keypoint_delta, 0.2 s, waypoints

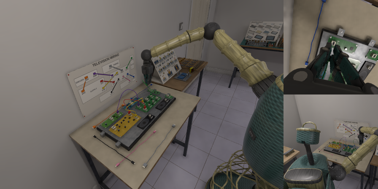R 14 594 1077, 1 100 1, 81 0 -59, 8. Base. Camera 718, -4 55 83, 100 7 0

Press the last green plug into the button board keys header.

R500530489504501496496500500 B500500500
